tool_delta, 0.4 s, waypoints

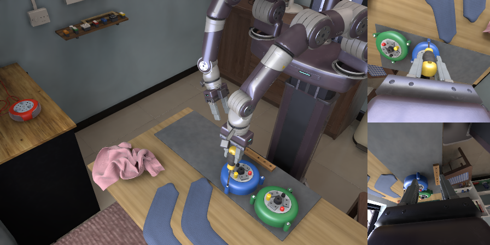R 161 810 960, 31 89 -33, 74 -1 67, 52. L 166 760 681, -1 100 0, -73 0 69, 31. Base. Camera 976, 0 67 75, 100 0 0

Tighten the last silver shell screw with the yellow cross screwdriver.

R500500500 L501501497500500403483 B500500500
